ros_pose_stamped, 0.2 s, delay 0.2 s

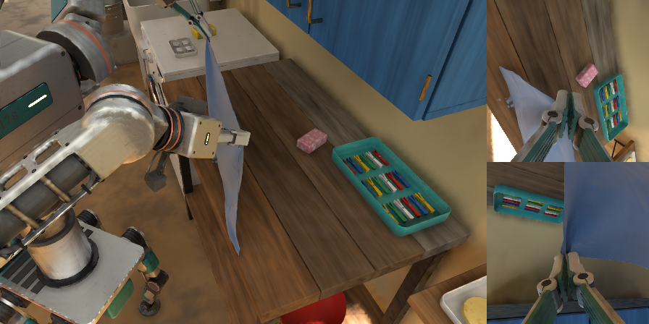R 622 94 366, 27 78 -57, -96 21 -17, 1. L 345 484 365, 47 28 -84, 83 18 53, 2. Camera 841 -386 792, -30 67 -68, 92 40 0
right_pose: {position: {x: 0.6225, y: 0.0938, z: 0.3661}, orientation: {x: -0.583, y: 0.666, z: 0.230, w: 0.405}}
right_gripper: {position: 0.0015}
left_pose: {position: {x: 0.3450, y: 0.4841, z: 0.3652}, orientation: {x: 0.583, y: 0.760, z: 0.267, w: 0.106}}
left_gripper: {position: 0.0015}

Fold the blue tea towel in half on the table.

right_pose: {position: {x: 0.6835, y: 0.1366, z: 0.3329}, orientation: {x: -0.580, y: 0.664, z: 0.217, w: 0.418}}
right_gripper: {position: 0.0000}
left_pose: {position: {x: 0.4072, y: 0.5255, z: 0.3328}, orientation: {x: 0.599, y: 0.740, z: 0.296, w: 0.075}}
left_gripper: {position: 0.0000}
